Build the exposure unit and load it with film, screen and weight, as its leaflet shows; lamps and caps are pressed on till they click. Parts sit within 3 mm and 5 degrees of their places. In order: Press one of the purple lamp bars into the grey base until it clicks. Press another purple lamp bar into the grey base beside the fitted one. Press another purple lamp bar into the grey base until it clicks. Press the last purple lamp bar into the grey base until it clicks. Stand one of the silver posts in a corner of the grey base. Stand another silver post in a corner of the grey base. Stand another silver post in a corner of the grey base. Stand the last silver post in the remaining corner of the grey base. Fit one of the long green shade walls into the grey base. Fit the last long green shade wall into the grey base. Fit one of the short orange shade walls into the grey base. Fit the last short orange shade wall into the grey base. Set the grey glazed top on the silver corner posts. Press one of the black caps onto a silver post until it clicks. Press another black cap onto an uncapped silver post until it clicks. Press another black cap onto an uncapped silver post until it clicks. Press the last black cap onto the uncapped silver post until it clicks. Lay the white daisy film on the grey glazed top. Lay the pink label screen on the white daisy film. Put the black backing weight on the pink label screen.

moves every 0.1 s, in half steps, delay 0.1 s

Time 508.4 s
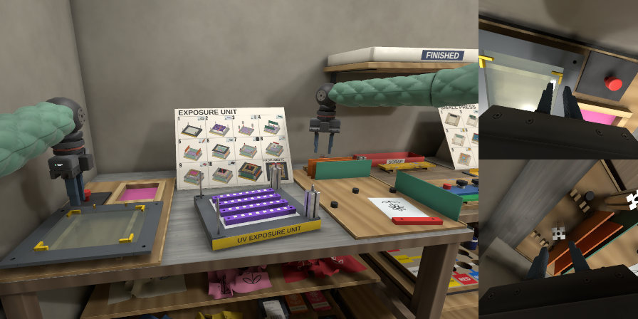C517 R581567498500600500592500460040e648496389 L394574401499600500484500599020e418524276

R516502518502516500500
R507498507502506500500
hold
hold
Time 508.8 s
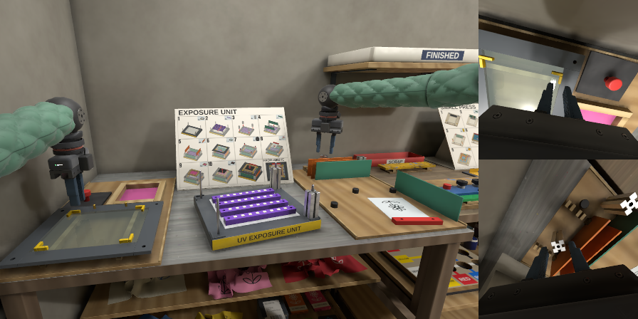C517 R584568502500600500587500451040e645496390 L394574401499600500484500599020e418524276

R501496496500500500500
hold
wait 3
R498508498
R498524498
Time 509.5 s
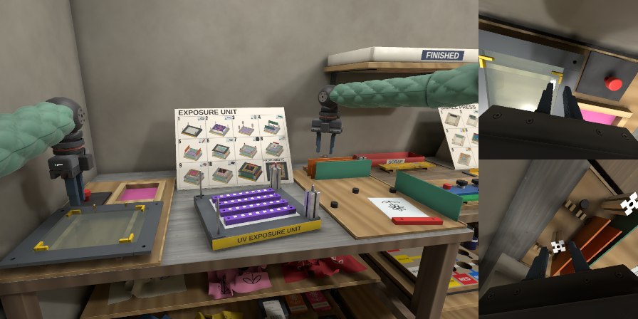C517 R584568502500600500587500451040e645496390 L394574401499600500484500599020e418524276

R499542496
R501554496
R499548496
R501528496
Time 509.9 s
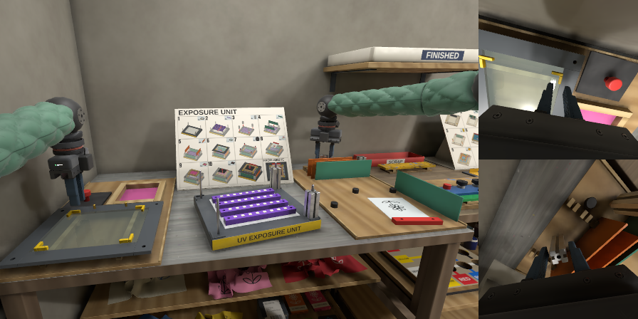C517 R583578502500600500587500451040e642500389 L394574401499600500484500599020e418524276

R501510496
hold
hold
hold
